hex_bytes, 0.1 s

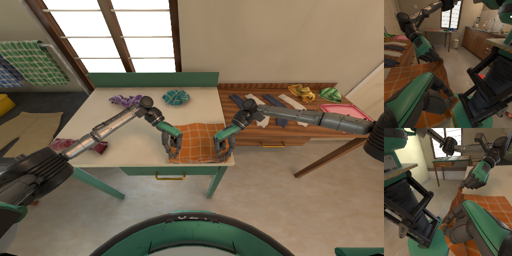R 125 468 233, 1 75 -67, -100 1 0, 0, tips 15 39 123, 17 54 124, 6 45 63, -10 43 56, -22 42 51. L -77 464 247, 0 74 -67, -100 0 0, 0, tips 16 -41 123, 17 -56 124, 6 -45 64, -10 -42 56, -22 -42 51. Base. Head 0 48. Camera 1392, 0 77 64, 100 0 0

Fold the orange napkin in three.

7948017E1800800800FFF8008008008008008008008008008008008008008008007927F77EB8008177FCFFF800800800800800800800800800800800800800800800800800800800800
